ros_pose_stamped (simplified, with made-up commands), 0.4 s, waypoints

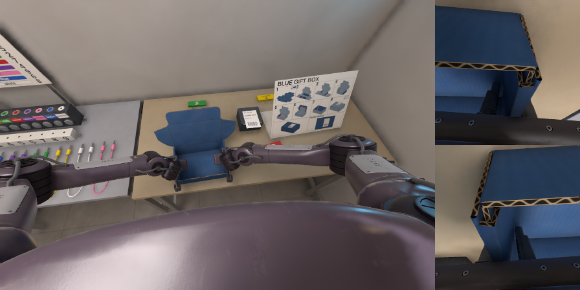R 477 -86 25, 51 2 -86, -6 100 -2, 24. L 464 148 23, 49 7 -87, -4 100 6, 24. Base. Camera 117 -7 776, 49 -6 -87, -13 -99 0
right_pose: {position: {x: 0.4772, y: -0.0858, z: 0.0253}, orientation: {x: -0.034, y: 0.964, z: 0.000, w: 0.266}}
right_gripper: {position: 0.0241}
left_pose: {position: {x: 0.4644, y: 0.1482, z: 0.0227}, orientation: {x: -0.013, y: 0.967, z: 0.035, w: 0.254}}
left_gripper: {position: 0.0241}
base: {forward: 0.0000, left: 0.0000, turn_left: 0.000}

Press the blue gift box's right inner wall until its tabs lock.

right_pose: {position: {x: 0.4799, y: -0.0924, z: 0.0406}, orientation: {x: -0.031, y: 0.961, z: -0.001, w: 0.273}}
right_gripper: {position: 0.0352}
left_pose: {position: {x: 0.4659, y: 0.1465, z: 0.0395}, orientation: {x: -0.029, y: 0.964, z: 0.009, w: 0.265}}
left_gripper: {position: 0.0351}
base: {forward: 0.0001, left: -0.0002, turn_left: -0.001}
